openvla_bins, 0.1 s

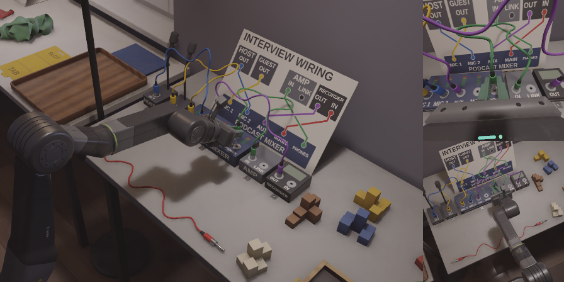R 71 -27 1376, 58 2 81, 71 47 -52, 13. Base. Camera 974, 4 -76 -65

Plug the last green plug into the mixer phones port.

128 128 128 128 128 128 0 128 128 128
